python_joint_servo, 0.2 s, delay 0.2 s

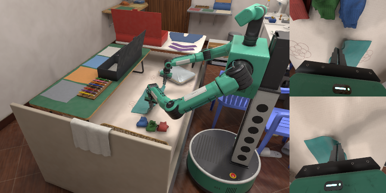R joints 48 40 -62 68 64 -70 -69, 667 -346 97, 8 9 -99, -100 -3 -9, 4. L joints 52 18 -73 71 55 -72 -38, 646 56 99, 10 -14 -99, 99 4 9, 4. Torso joints 548. Base. Camera 160 1330 1150, 32 -75 -57, -92 -39 0
right.servo_j([0.831, 0.697, -1.084, 1.193, 1.122, -1.227, -1.207])
right.gripper.move(0.004)
left.servo_j([0.900, 0.314, -1.272, 1.241, 0.964, -1.248, -0.664])
left.gripper.move(0.004)
torso.move(0.548)
base.move(0.000, 0.000, 0.000)

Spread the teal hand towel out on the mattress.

right.servo_j([0.751, 0.739, -1.095, 1.267, 1.111, -1.206, -1.171])
left.servo_j([0.834, 0.340, -1.294, 1.306, 0.947, -1.242, -0.615])
